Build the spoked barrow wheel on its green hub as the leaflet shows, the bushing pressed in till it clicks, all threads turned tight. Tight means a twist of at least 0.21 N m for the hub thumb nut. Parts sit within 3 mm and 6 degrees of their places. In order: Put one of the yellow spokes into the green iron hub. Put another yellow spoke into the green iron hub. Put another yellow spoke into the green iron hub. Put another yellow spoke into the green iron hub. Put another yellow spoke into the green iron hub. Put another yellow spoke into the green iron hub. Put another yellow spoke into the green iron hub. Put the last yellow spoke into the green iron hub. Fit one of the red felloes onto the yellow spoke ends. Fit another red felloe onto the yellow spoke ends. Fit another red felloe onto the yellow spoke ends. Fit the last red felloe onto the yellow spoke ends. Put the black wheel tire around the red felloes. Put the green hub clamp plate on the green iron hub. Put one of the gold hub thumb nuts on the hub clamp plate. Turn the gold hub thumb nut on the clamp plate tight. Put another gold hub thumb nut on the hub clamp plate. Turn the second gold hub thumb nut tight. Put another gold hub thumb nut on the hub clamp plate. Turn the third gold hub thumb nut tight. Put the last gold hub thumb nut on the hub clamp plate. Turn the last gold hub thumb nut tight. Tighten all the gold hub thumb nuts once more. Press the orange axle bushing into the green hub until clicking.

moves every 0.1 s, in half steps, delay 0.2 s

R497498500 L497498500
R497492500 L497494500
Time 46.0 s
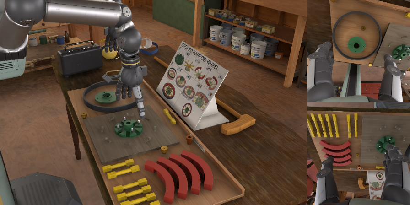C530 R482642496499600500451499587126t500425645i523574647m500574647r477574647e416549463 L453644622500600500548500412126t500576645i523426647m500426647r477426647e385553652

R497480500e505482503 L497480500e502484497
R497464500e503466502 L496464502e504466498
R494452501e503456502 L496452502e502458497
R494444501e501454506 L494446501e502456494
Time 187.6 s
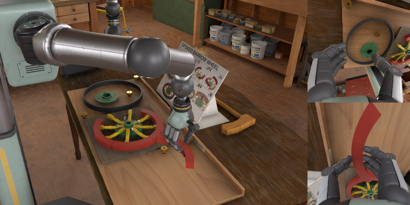C530 R520679492501600501422501438022t500476644i523520647m500516647r477520646e499571433 L448657656503597476544477413064t500542645i523461647m500461647r477461647e377562661

R426498597500454500500
R423498598500454500500
R423498598500454500500
R423500598500454500500e512500614
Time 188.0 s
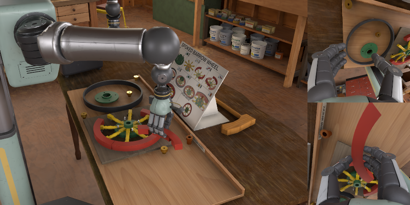C530 R503679514500600500448500414022t500476644i523520647m500516647r477520646e506571453 L448657656503597476544477413064t500542645i523461647m500461647r477461647e377562661

R426500597500456500500e503500620
R427498596500456500500e494502619
R426498597500454500500e487506616
R425498596500454500500e476502620
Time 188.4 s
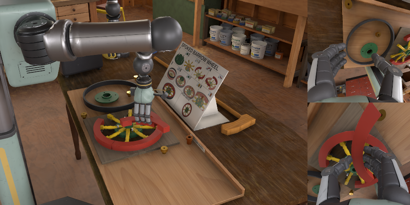C530 R486679536500600500480500402022t500476644i523520647m500516647r477520646e506571478 L448657656503597476544477413064t500542645i523461647m500461647r477461647e377561661

R423498598500454500500
R427500596500456500500
R431512586500460500500
R444518573500466500500
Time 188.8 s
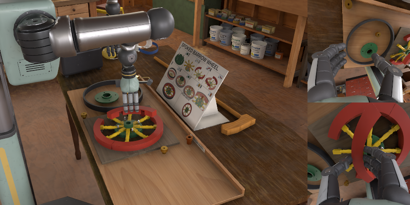C530 R470679558500600500515500401022t500476644i523520647m500516647r477520646e499572504 L448657656503597476544477413064t500542645i523461647m500461647r477461647e377560662

R462524549502476501500
R479524527503486500500
R491518509
R497510500
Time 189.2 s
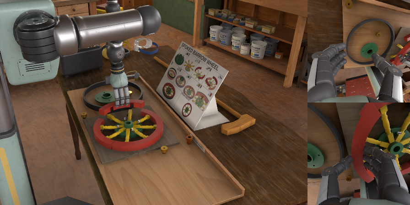C530 R459683572500600500537500407022t500476644i523520647m500516647r477520646e492576517 L448657656503597476544477413064t500542645i523461647m500461647r477461647e377560661

R501504498500500500500
R500502497
hold
R500500497
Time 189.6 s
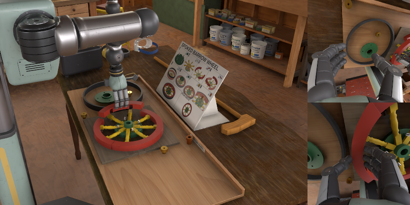C530 R458686573500600500539500408022t500476644i523520647m500516647r477520646e491577518 L448657656503597476544477413064t500542645i523461647m500461647r477461647e377560661

R500500497
hold
hold
R497498498
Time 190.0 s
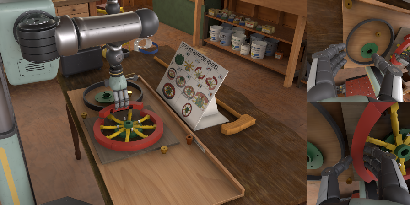C530 R458686573500600500538500408022t500476644i523520647m500516647r477520646e491577518 L448657656503597476544477413064t500542645i523461647m500461647r477461647e377560661

R492498501498498499500
R489498502496496499500t500524491i500485494
R492502501
R498504499500500500500
R500506497
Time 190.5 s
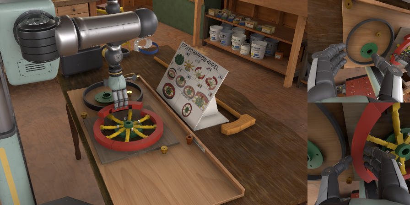C530 R457687574500600498540498408022t500476644i523520646m500516647r477519646e489578520 L448657656503597476544477413064t500542645i523461647m500461647r477461647e377560661

R499506494
R498504496
R498504496
R500502497
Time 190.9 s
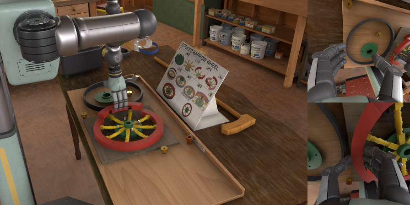C530 R457688573500600498540498408022t500476644i523519646m500516647r477519646e490579520 L448657656503597476544477413064t500542645i523461647m500461647r477461647e377560661

R504500498
R501500498
R496500495
R496500495
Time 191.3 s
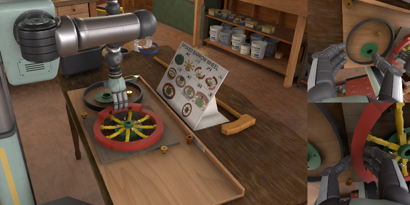C530 R457689573500600498540498408022t500476644i523519646m500516646r477519646e490579520 L448657656503597476544477413064t500542645i523461647m500461647r477461647e377560661

R500502497
R501504498
R500508497
R500510497
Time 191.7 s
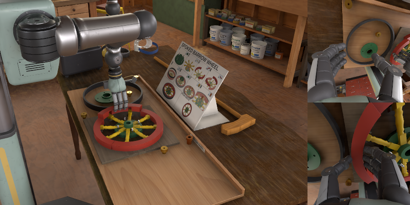C530 R457690573500600498540498408022t500475645i523519646m500515646r477519646e490579520 L448657656503597476544477413064t500542645i523461647m500461647r477461647e377560661

R500510497
R498512496
R498514496
R498494496
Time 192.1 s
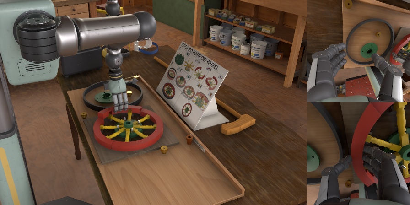C530 R457691573500600498540498408022t500475645i523519646m500515646r477518645e489581521 L448657656503597476544477413064t500542645i523461647m500461647r477461647e377560661

Rt500526489m500488496r500489497
hold
hold
R498498499
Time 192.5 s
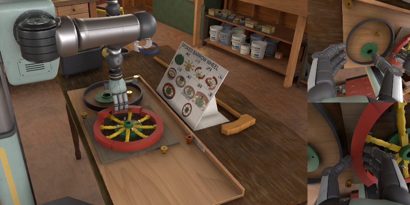C530 R457691573500600498540498408022t500475645i523519646m500515646r477519646e489580520 L448657656503597476544477413064t500542645i523461647m500461647r477461647e377560661

hold
R498490499
R498476499
R500472497
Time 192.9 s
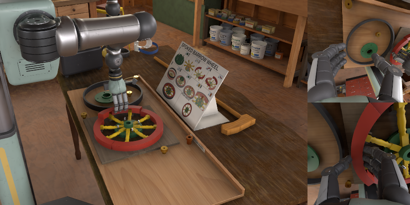C530 R457691573500600498540498408022t500475645i523519646m500515646r477519646e489580520 L448657656503597476544477413064t500542645i523461647m500461647r477461647e377560661

R498482496
hold
R500498497m500487495r500487495
hold
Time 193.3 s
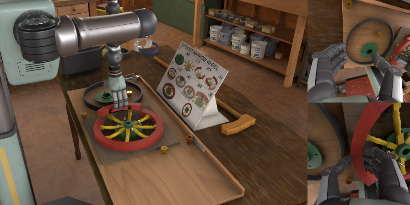C530 R457687573500600499540499408022t500475645i523519646m500515646r477519646e490578520 L448657656503597476544477413064t500542645i523461647m500461647r477461647e377560661

hold
hold
R498498496512500496500
R498498496522500493500
R499500494518500496500
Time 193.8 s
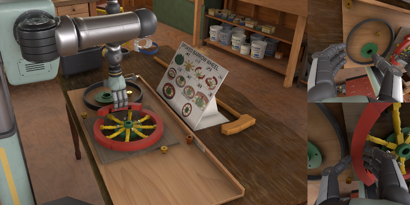C530 R457687573501600502540501408022t500475645i523519646m500515646r477519646e491578518 L448657656503597476544477413064t500542645i523461647m500461647r477461647e377560661

R498504496
R497506498
R498504499
R500504497
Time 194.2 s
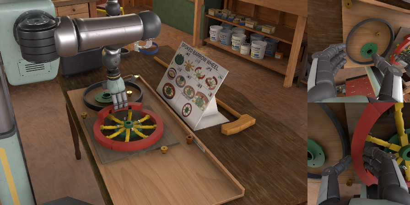C530 R457688573503599510540508409022t500475645i523519646m500515646r477519646e493579515 L448657656503597476544477413064t500542645i523461647m500461647r477461647e377560661

R499504494
R501502496
R502500497
R500500497
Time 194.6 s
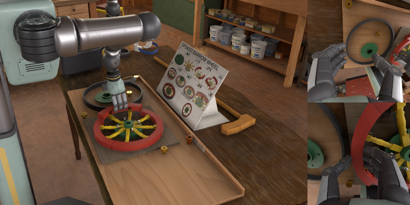C530 R457689573503599510540508409022t500475645i523519646m500515646r477519646e493579515 L448657656503597476544477413064t500542645i523461647m500461647r477461647e377560661

R495500497
R497500498
R501500498
R502504497
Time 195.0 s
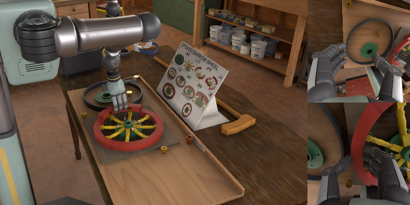C530 R457690573503599510540508409022t500475645i523519646m500515646r477519646e493580515 L448657656503597476544477413064t500542645i523461647m500461647r477461647e377560661

R501506496
R498508496
R498508499
R498510499
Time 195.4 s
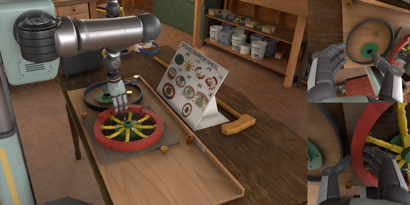C530 R457692572503599510540507408022t500475645i523519646m500515646r477519646e493581515 L448657656503597476544477413064t500542645i523461647m500461647r477461647e377560661

R500510497
R500508497
R500506497
R499504494
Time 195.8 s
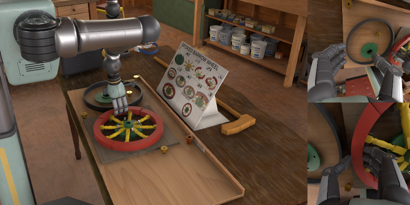C530 R457694572503599510540507409022t500475645i523519646m500515646r477519646e493583515 L448657656503597476544477413064t500542645i523461647m500461647r477461647e377560661

R499502494
hold
hold
Rt500515495i500493498m500493498r500492498 L489506492501496498500
R500498497t500501500i500499500m500499500r500499500 L473518486501492498500e469530505
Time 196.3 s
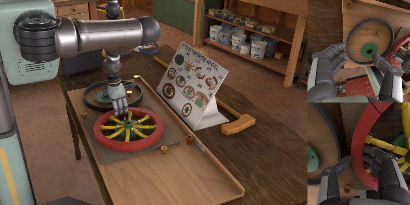C530 R457695572503599510540507409022t500475645i523519646m500515646r477519646e493583515 L448657656503597476544477413064t500542645i523461647m500461647r477461647e377560661

R500496497t500499500i500501500m500501500r500501500 L451536480502484497500e439550506
R500494497 L431552473503478495500e416556501
R500486497t500500499i500501500m500501500r500501500 L418564467503474492500e400558493
R498480499i500501500m500501500r500501500 L413572463503472492500
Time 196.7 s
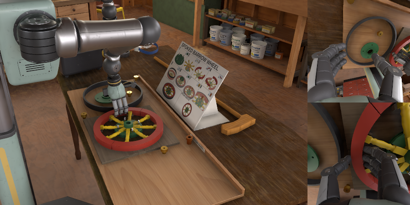C530 R457694572503599509540507409026t500473645i523520646m500516646r477520646e493583515 L441664653507597478551477417064t500542645i523461647m500461647r477461647e364569662

R498474499t500496500i500505500m500505500r500504500 L423574467502474494500
R500470497t500492500i500509500m500512500r500510500 L443570477502480494500
R503468502500498500500t500489500i500512500m500516500r500513500 L466558486502488497500
R506466512500494503500t500488500i500513500m500517500r500514500 L484544491
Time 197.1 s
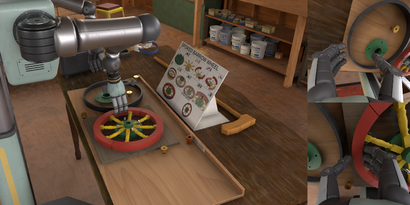C530 R457690572504599510540508409030t500471645i523523646m500519646r477522646e493579515 L425679647515597481565476428064t500542645i523461647m500461647r477461647e345578658

R514466529503486507500t500489500i500512500m500514500r500512500 L495522497
R521466549505478511500t500493500 L497508498
R529478570506470512500t500497500
R533496582510464514500
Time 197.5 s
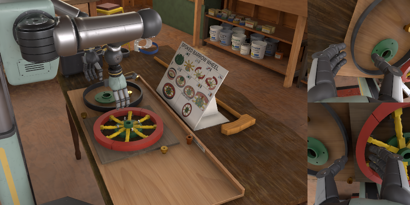C530 R460683577499599511546510412060t500460645i523537646m500537646r477537646e494575514 L422688646517597483567476430064t500542645i523461647m500461647r477461647e345579658

R531514574510468514500
R527528559507474510500
R515532535505484506500
R506530516505492503500
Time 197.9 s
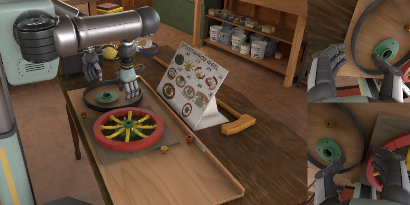C530 R466683594486598516564521426064t500458645i523539646m500540646r477540646e491578519 L421688646517597483567476430064t500542645i523461647m500461647r477461647e345579658

R500518503
R500506497
hold
R500500497
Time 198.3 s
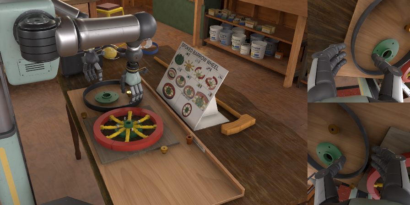C530 R468689598483597518568525431064t500458645i523540646m500540646r477540646e490581520 L421688645517597483567476430064t500542645i523461647m500461647r477461647e345579658

hold
hold
R499510502 L508508496500498500500
R498520503498502499500 L516520492
R498526503 L515528493
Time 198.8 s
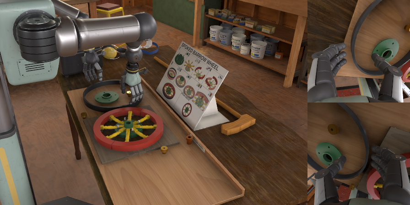C530 R468690598483597518568524431064t500458645i523540646m500540646r477540646e489582520 L422689645517597483567476430064t500542645i523461647m500461647r477461647e346579659

R498522503 L509526494e525508503
R493512503 L504514491e515508503
R489502505 L504504488e509504501
R490498507 L508498489
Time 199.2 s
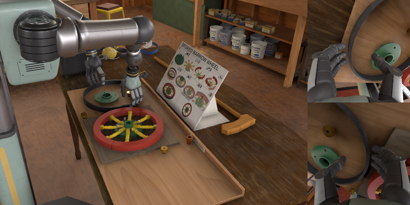C530 R467695599483597517567524430064t500458645i523540646m500540646r477540646e487585523 L424694644517597483568476430064t500542645i523461647m500461647r477461647e351580660

R490498507 L508498489
R489498509 L508498489
R487498511m500497500 L509498487
R486498510m500495500r500497500 L510498485498500499500m500504500
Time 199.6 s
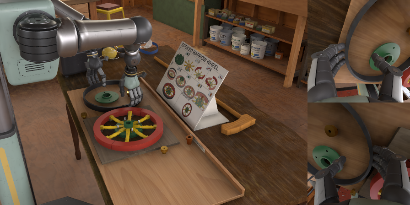C530 R466695601484597516567523429068t500458645i523542646m500544646r477543646e485585525 L426694642517597483568476431068t500542645i523458647m500457647r477458647e353580660

R486500510i500496500m500493500r500495500 L512498486i500504500m500506500r500504500
R487500508503498502500m500490500r500493500 Li500506500m500509500r500506500
Ri500493500m500489500r500491500 Li500508500m500511500r500508500
Ri500492500m500487500r500490500 Li500509500m500512500r500509500
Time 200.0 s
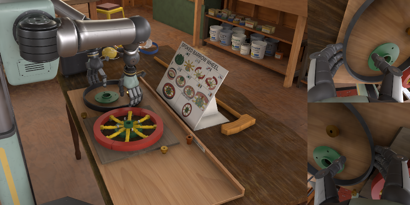C530 R465695601485598516567522429071t500458645i523545646m500547646r477546646e484585526 L427694642516597483568477431071t500542645i523455647m500453646r477454647e355580661

Ri500491500m500486500r500489500 Li500510500m500514500r500510500
Ri500490500m500485500r500488500 Li500511499m500515499r500511499
Rm500484500r500487500 Li500511499m500516499r500512499
R487496508i500490500m500483500r500487500 L508496489i500512499m500516499r500512499
R486486510i500489500m500482499r500487499 L508486489i500512499m500517499r500512499
R486474510m500482499r500486499 L509472487m500517499r500513499
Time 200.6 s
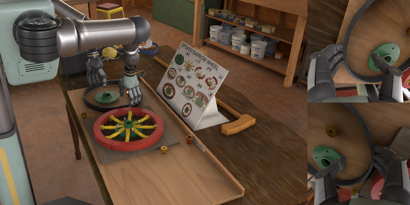C530 R465695601485598516567522429069t500458645i523543646m500545647r477544647e485585525 L426694642516597484569477431069t500542645i523457646m500455646r477456646e354580661

R485454507m500482499 L512450486i500513499m500518499
R484438501i500490499m500481498r500486499 L514436480m500519499r500513499
R486438488i500489499m500481498r500486499 L517436466i500514499r500513499
R494444471m500480498r500485499 L524444449m500520498r500514499
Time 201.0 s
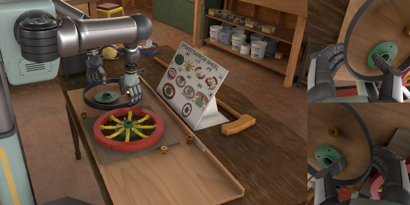C530 R466689601485598516567522429068t500458645i523541647m500544647r477543647e487580523 L426688642516597483569477431068t500542645i523457646m500456646r477457646e350579660

R501460450 L533460425i500514499m500520498
R508474430m500479497r500484498 L539474407i500514499m500521498r500514499
R510484417i500489499m500479497 L544482394i500514499
R513490413m500478497r500484498 L544488389i500514499m500521497r500514499e586494514
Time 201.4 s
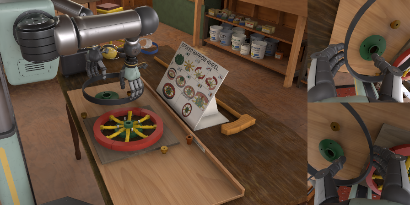C530 R469680590485598516567522429068t500458645i523541647m500543647r477542647e495574511 L429680632516597483569477431068t500542645i523458646m500457647r477458647e354578661

R511492412i500488499r500484498 L541490387i500514499m500521497r500514499
R510492414m500477496 L544490386m500522497r500515499
R511492412r500483498e522486417 L542492385
R511492415i500488498m500476496 L544492386m500522497r500515498
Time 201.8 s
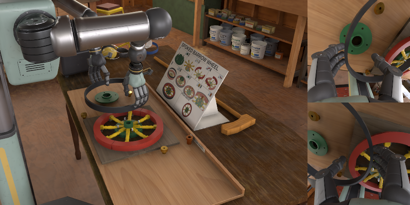C530 R476680569485598516567522429067t500458645i523541647m500543647r477542647e504571492 L436679611515597484568478431067t500542645i523459647m500458647r477459647e373578663

R513492413 L545490385m500523496
R513492413i500488498 L545490385i500514498e634504463
R513492413m500476495r500483497 L546490383m500524496
R511494415504498505500m500475495 L545492385r500515498
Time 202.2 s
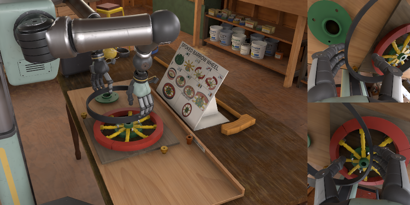C530 R482679548485598516567521429067t500458645i523541647m500542647r477541647e507568472 L443679590515598484568478430067t500542645i523459647m500458647r477459647e399580658

R510498421 L543496391i500514498
R505504435 L541500404m500524496r500516498
R498510457m500475495 L534506424m500525496
R492512480e494528467 L527508445
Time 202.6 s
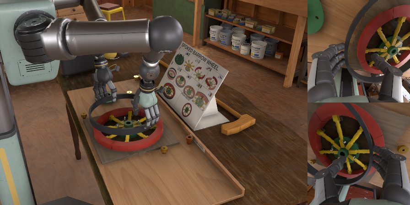C530 R489680527485598516567522429066t500458645i523540646m500542646r477540646e505568452 L449680570515598484568478430066t500542645i523460647m500458647r477459647e423583646

R487508501m500474495 L522506466
R484504513i500488499 L517502480m500526495r500516497
R482500519 L516498484
R482498519m500473495 L516496487r500516497
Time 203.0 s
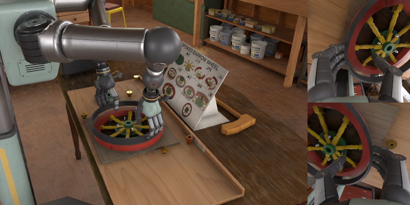C530 R491683520485598516567522429066t500458645i523540646m500542646r477540646e504571446 L451683562514598484568478430066t500542645i523460647m500458647r477459647e428586642

Lm500526495
R481496516 L516492484i500514498m500527495
Lr500516498
Rm500472495
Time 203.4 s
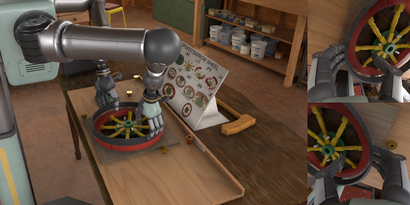C530 R491684520485598516567521429066t500458645i523540646m500542646r477540646e504572447 L451684563515598484568478430066t500542645i523460647m500459646r477460646e428587642

Lm500527495
hold
Lm500528495
R484496518m500471495 L520488485
R489498522 L525486489
R489498522r500484498 L525488489
R485498521 L521492488
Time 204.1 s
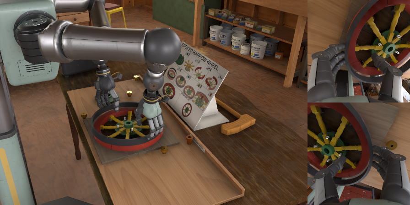C530 R492685520485598516567521429066t500458645i523540646m500541646r477540646e505572447 L451684563515598484568478430066t500542645i523460647m500459646r477460646e428586642

R481498521m500470494 L518494486m500529495
R478496521 L515494489m500529494
R477496523 L514494490
R477498523 L513494489r500516498
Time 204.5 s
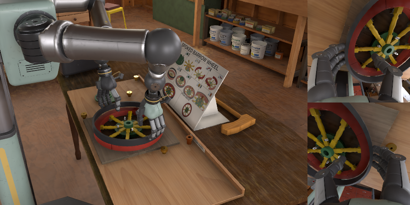C530 R493686521485598516567521429066t500458645i523540646m500541646r477540646e505573448 L452684563515598484568478430066t500542645i523460647m500459646r477460646e427586643

R478498521 L512494486
R477498518m500469494 L513496485m500529494
R476498517 L513498482m500529494
R476498517i500488499 L514500483
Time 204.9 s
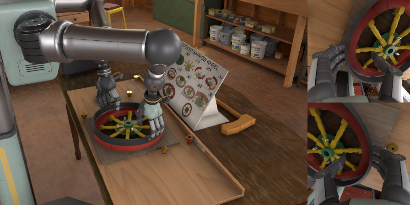C530 R492686521485598515567521429066t500458645i523540646m500541646r477540646e505573449 L452685564515598484568478430065t500542645i523460647m500459646r477460646e426587643

R480498518 L516500484i500513498m500530494r500516499
Rm500468494 L518502486
R482496519 L520502485e509500491
R482498519 L520500485
